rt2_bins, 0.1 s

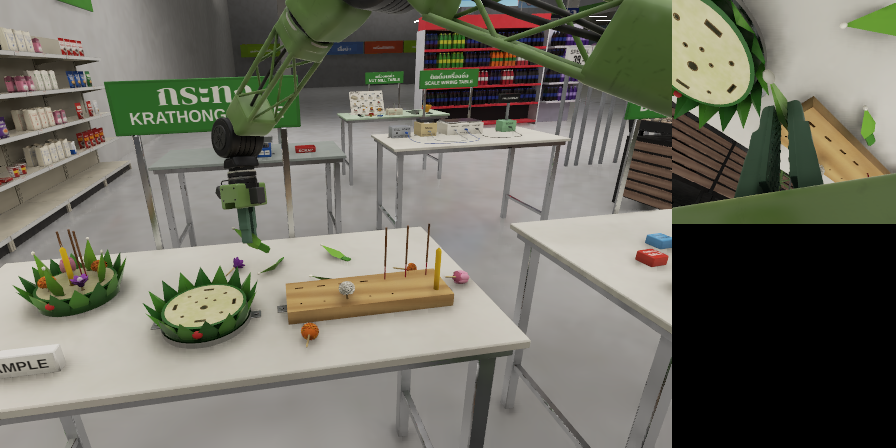R 1010 88 123, -22 17 -96, 28 -93 -23, 9. Base. Camera 328 597 490, 60 -71 -36, -77 -63 -3

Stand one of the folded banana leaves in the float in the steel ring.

0 130 134 130 136 116 131 233 128 128 128
